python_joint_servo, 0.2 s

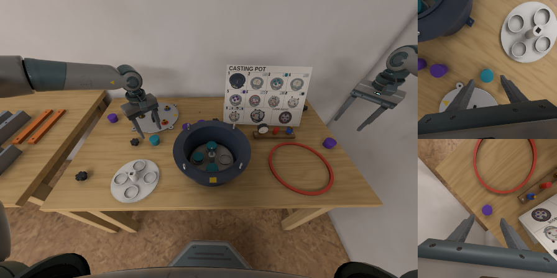R joints 112 62 -121 76 -78 81 -125, 624 -580 157, 0 0 -100, 71 70 0, 76. L joints 103 44 -117 99 -84 71 -83, 622 285 86, 0 0 -100, -71 71 0, 76. Torso joints 642. Base. Camera 133 1 604, 65 2 -76, 2 -100 0
right.servo_j([1.947, 1.087, -2.115, 1.325, -1.354, 1.407, -2.177])
right.gripper.move(0.076)
left.servo_j([1.790, 0.765, -2.041, 1.721, -1.458, 1.236, -1.457])
left.gripper.move(0.076)
torso.move(0.642)
base.move(0.000, 0.000, 0.000)

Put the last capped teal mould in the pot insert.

right.servo_j([1.948, 1.087, -2.115, 1.326, -1.354, 1.408, -2.176])
left.servo_j([1.766, 0.761, -2.047, 1.720, -1.477, 1.215, -1.448])
